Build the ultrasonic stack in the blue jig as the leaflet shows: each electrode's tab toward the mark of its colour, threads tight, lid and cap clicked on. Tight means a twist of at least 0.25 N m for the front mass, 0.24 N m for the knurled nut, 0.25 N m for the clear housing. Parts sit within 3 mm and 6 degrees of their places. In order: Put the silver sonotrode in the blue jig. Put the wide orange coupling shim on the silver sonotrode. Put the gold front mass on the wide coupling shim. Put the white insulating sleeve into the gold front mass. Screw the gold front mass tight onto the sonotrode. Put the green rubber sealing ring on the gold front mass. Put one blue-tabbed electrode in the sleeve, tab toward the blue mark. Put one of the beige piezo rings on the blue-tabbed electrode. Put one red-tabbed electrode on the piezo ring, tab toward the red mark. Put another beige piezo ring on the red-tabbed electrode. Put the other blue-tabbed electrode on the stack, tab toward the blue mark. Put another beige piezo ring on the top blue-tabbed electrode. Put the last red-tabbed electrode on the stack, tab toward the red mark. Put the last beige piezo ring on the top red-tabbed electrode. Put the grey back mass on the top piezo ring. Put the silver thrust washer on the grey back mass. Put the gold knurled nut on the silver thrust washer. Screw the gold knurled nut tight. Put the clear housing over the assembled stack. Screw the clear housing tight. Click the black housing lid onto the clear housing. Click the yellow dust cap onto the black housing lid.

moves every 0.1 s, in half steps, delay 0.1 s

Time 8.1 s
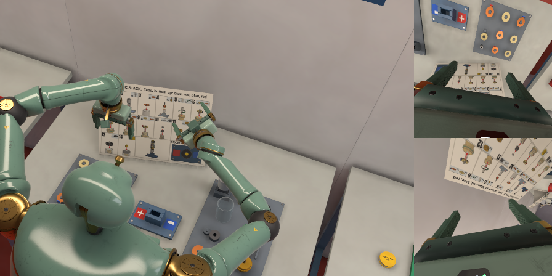C552 R510840534471529591418541460110e563825421 L446840512501600500406501533110e379788485

R553548493432558541500
R554540477436554531500
R555536465442550522500e486482517
R554530456445544517500e487490514
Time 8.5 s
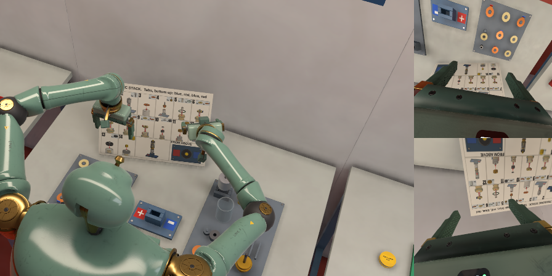C552 R521850532492564576401501489110e560821426 L446840512501600500406501533110e379788485

R552528450448538514500e489492512
R548524445451532510500e490496510
R545522442454528507500e490500508
R541520443456522505500e490502508
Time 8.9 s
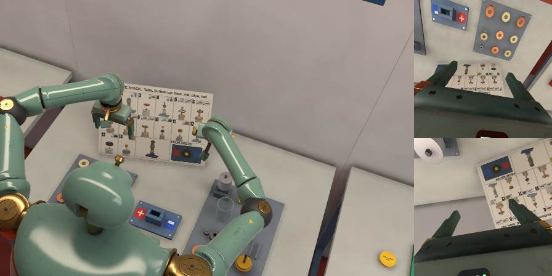C552 R531856521502587550402492517110e558820428 L446840512501600500406501533110e379788485

R534514444460518506500e492502507
R530508447464514505500e493502505
R527504450469510504500e495500505
R524504456471508504500e493500505
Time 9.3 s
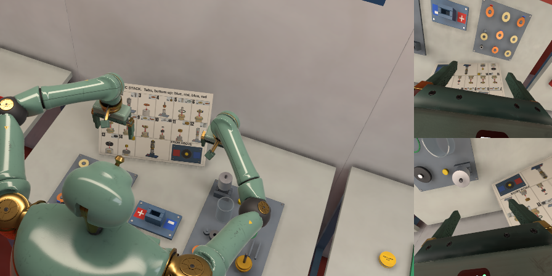C552 R538859510503597525405495530110e557821428 L446840512501600500406501533110e379788485

R520502461475506503500e493502505
R517500467479504502500e493502505
R514500472481502502500e495502503
R511498478485500501500e495500503
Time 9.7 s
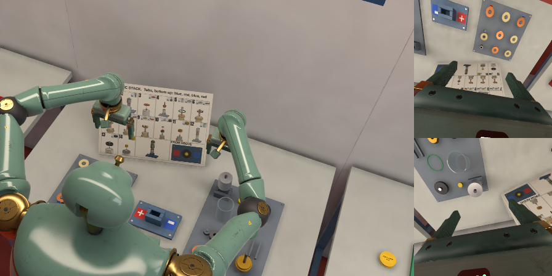C552 R542859502501600508406498535110e556822429 L446840512501600500406501533110e379788485

R510498484490500500500e497500503
R507498487492500500500e498500502
R504500491e498500502
R503498495e500500502
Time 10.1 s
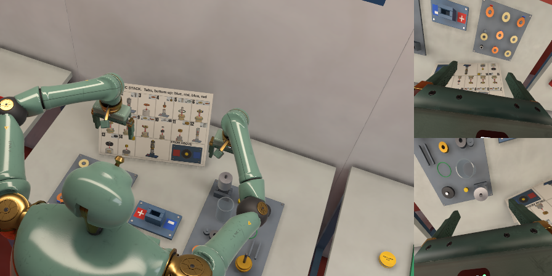C552 R544859499500600501406500535110e555822429 L446840512501600500406501533110e379788485

hold
hold
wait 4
R498498498
hold
